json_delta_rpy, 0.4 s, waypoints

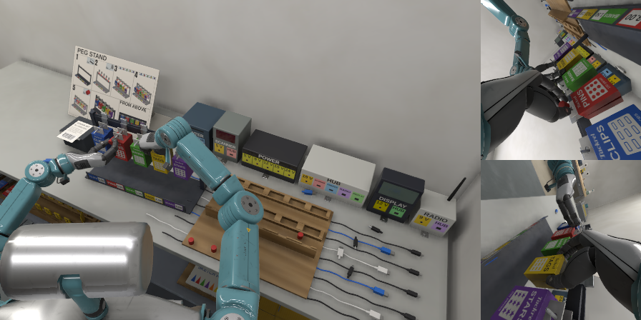R 679 17 177, 40 -9 -91, 32 95 5, 48, tips 15 15 125, 21 77 126, 4 78 125. L 705 175 195, 94 -34 5, 35 93 -10, 9, tips 15 -34 124, 21 -59 125, 3 -59 124. Base. Camera -123 -229 948, 72 -2 -70, 1 -100 5

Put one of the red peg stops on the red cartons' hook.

{"right": {"position": {"x": -0.4, "y": 0.5, "z": 0.9}, "grip": 0.34, "thumb": {"thumb_x": 0.7, "thumb_y": 8.8, "thumb_z": -0.7}, "index": {"index_x": -0.3, "index_y": -5.6, "index_z": -1.1}, "middle": {"middle_x": 0.0, "middle_y": -3.4, "middle_z": -1.2}}, "left": {"position": {"x": 8.1, "y": -3.9, "z": 0.0}, "rotation": {"roll": 0.0, "pitch": 0.7, "yaw": 0.0}, "grip": 0.00, "thumb": {"thumb_x": 1.3, "thumb_y": -9.1, "thumb_z": -2.5}, "index": {"index_x": -1.0, "index_y": 6.3, "index_z": -2.3}, "middle": {"middle_x": 0.9, "middle_y": 1.9, "middle_z": -1.1}}, "base": {"forward": 0.0, "left": -0.1, "turn_left": 0.0}}
